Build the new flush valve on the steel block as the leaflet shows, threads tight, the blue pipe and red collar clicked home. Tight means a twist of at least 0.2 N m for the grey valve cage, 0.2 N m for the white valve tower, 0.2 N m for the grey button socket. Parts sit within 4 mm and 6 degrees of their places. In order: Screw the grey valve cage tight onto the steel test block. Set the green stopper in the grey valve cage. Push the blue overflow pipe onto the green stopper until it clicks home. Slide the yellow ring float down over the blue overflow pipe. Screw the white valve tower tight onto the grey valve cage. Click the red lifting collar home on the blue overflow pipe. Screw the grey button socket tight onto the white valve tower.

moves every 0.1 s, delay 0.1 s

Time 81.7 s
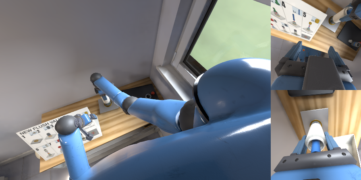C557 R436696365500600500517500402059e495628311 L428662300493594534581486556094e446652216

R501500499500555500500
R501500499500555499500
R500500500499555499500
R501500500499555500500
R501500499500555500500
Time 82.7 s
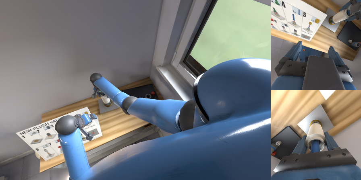C557 R436696364500600500406500534059e495628311 L428662300493594534581486556094e446652216

R500500500500555500500
R501500500500555500500
R501500500500555500500
R500500500500555500500
R500500500500555500500
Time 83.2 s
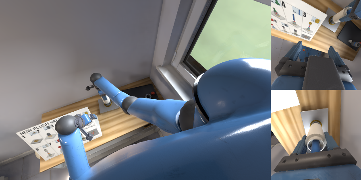C557 R436696365500600500483500599059e495628311 L429662300493594534581486556094e447652216

R500500500500555500500
R501500500500551500510
R501500500500532500500
hold
hold
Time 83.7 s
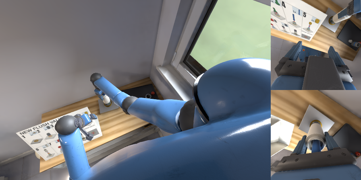C557 R436696365500600500551500586059e495628311 L429662300493594534581486556094e447652216

R500499499500500500500
R500499500
R500500500500496500500
R500500500500477500500
R499499500500456500500
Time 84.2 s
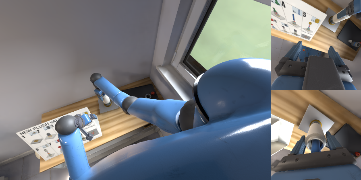C557 R436696364500600500537500593069e495628311 L428662300493594534581486556094e446652216

R500499500500447500500
R500500499500446500500
R500500499500446500500
R500500500500445500500
R500499500500445500500
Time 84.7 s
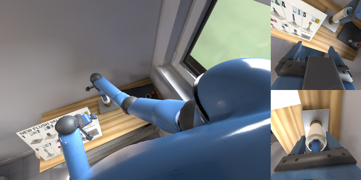C557 R436696364500600500440500580069e495628311 L428662300493594534581486556094e446652216

R500499500499445500500
R500500500499445500500
R501500500500446501500
R501500500500446501500
R500500500500445500500
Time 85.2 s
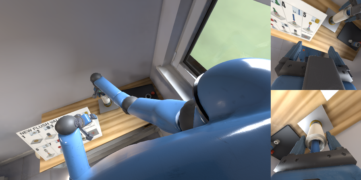C557 R436696364500600499401499489069e495628311 L428662300493594534581486556094e446652216

R500499500500445500500
R500499500500446500500
R500500500500446500500
R500500500500445500500
R500500499500445500500
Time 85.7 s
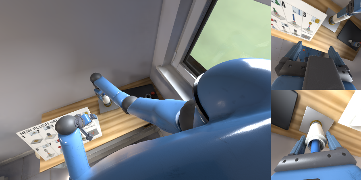C557 R436696365500600499459500409069e495628311 L428662300493594534581486556094e446652216

R500499499500445501500
R500500500500445501500
R500500500500446500500
R500499500500446500500
R500499500500445500500
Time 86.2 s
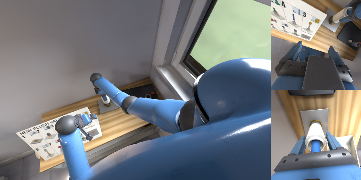C557 R436696364500600499558500419069e494628311 L428662300493594534581486556094e446652216

R501500500500445500500
R500500500500450500500
R500500500500469501500
R500500500500489501500
hold
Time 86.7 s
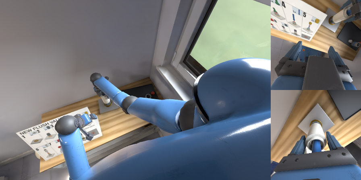C557 R436696365500600499597500475069e495628311 L428662300493594534581486556094e446652216

R500499500500500500485
hold
hold
hold
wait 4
R500500499500523500500
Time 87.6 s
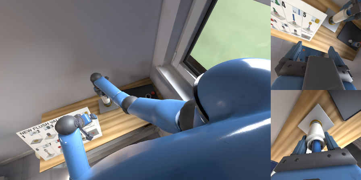C557 R436696365500600499597500475059e495628311 L428662300493594534581486556094e446652216

R500500499500546499500
R500500500500553499500
R501500500500553499500
R501500500500554499500
R500500500500554499500
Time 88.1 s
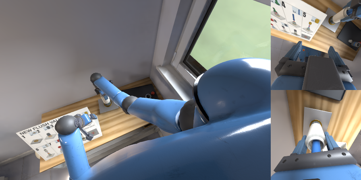C557 R436696365499600500546500411059e495628311 L428662300493594534581486556094e446652216

R500500499500554499500
R501500499500554499500
R501500500499554499500
R500500500499554499500
R500500499500553499500
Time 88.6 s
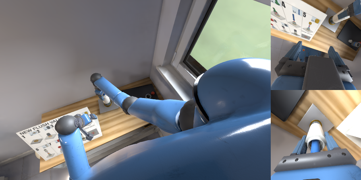C557 R436696365499600500447500415059e495628311 L428662300493594534581486556094e446652216

R500500500499553499500
R501500500499554500500
R501500500500554500500
R500500500499554499500
R500500500499554500500
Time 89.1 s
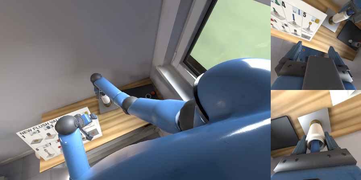C557 R436696365500600500400500500059e495628311 L428662300493594534581486556094e447652216

R501500500500554500500
R501500500500554499500
R501500500499554499500
R501500500500554500500
R501500499500554500500
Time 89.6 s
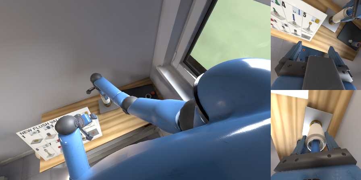C557 R436696365500600500448500586059e495628311 L429662300493594534581486556094e447652216

R501500500499551499500
R501500500499540500500
R501500499500526500500
R501500499499520500500
R502500499
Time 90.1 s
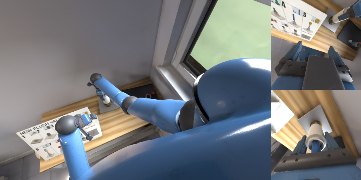C557 R436696364500600500513500599059e495628311 L429662300493594534581486556094e447652216

R501500500500505500500
hold
R500500500
hold
R500500500500502500510
hold
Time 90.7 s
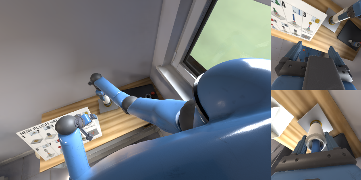C557 R436696365500600500517500599059e495628311 L428662300493594534581486556094e446652216

hold
hold
hold
hold
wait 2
R500491500
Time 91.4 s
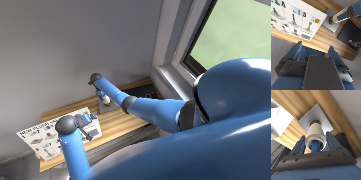C557 R436697365500600500519500598069e494628311 L428662300493594534581486556094e446652216

R500480500
R500466500
R502455500500500500481
R508452500499499498500
R518458502498497496500
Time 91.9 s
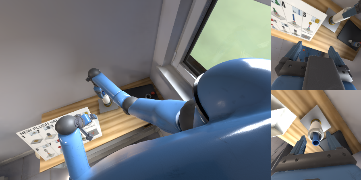C557 R437680365500600500519500598069e495628311 L428662300493594534581486556094e446652216

R533479508499496496500
R546501513499495495500
R552515515499496495500
R551519516499497496500
R550520516499497496500
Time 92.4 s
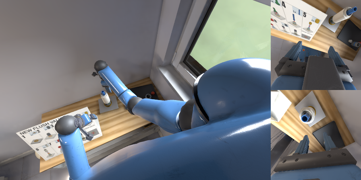C557 R458676370508600498511501599050e506634312 L428662300493594534581486556094e446652216

R549520516500496496500
R548520514500496496500
R549520514500497496500
R549520515500497496500
R550520514500497496500
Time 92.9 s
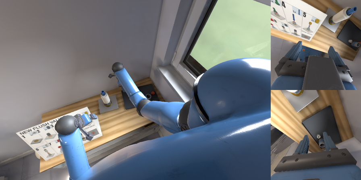C557 R485687378515599498505501600050e517639311 L428662300493594534581486556094e447652216

R549519514500497496500
R549519513500497496500
R549519513501497497500
R549519512501497497500
R550519512501497496500
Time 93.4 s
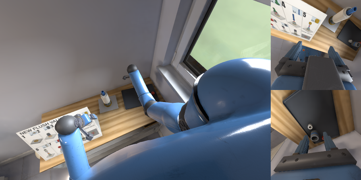C557 R512698386521598499499501600050e527641311 L428662300493594534581486556094e446652216

R549519512501497497500
R548521512500497498500
R547523511500497498500
R540529510501498501500
R531534508501499504500
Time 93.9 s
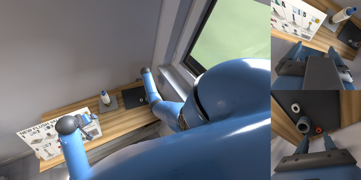C557 R539711392525597500494501600050e535640314 L428662300493594534581486556094e446652216

R518530505501500504500
R507522502
R501513500501500501500
R500506500
hold
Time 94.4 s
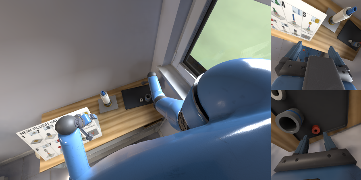C557 R546723394520598502494500600050e538638318 L428662300493594534581486556094e446652216

hold
hold
R500500500
R500501500
R499507501
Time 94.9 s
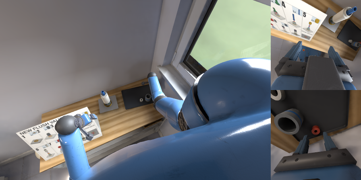C557 R546724394520598502494500600050e538638318 L428662300493594534581486556094e446652216

R498514501
R498517501499500500500
R499515501
R499510500
R500506499
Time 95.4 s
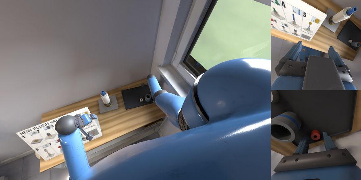C557 R545732394520598501494501600050e537633325 L428662300493594534581486556094e446652216

R500502500
hold
hold
R500500500500500500474
hold
hold
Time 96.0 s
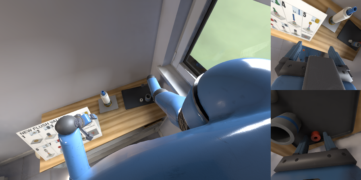C557 R545732394520598501494501600050e537632326 L428662300493594534581486556094e446652216

hold
hold
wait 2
R500499500500500500493
R500499500500500500504
hold
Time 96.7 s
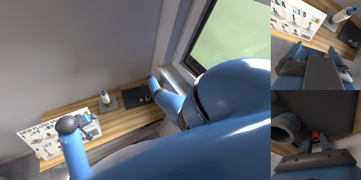C557 R545732394520598501494500600031e537632326 L428662300493594534581486556094e446652216

R500500499
hold
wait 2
R500491500
R499481501
R494468504501499497500
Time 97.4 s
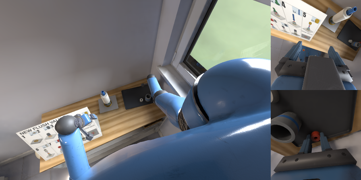C557 R545728394520598501494500600031e537635322 L428662300493594534581486556094e446652216

R487458507501498494500
R473458505501498494500
R461464501
R454471496
R452474493
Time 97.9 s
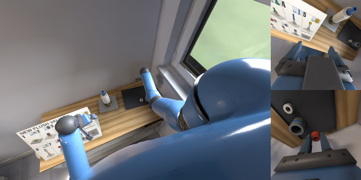C557 R529708396527596503491499600031e530638317 L428662300493594534581486556094e446652216

R451475491
R452476489500500501500
R452477488
R452477487500500501500
R451476487500500502500
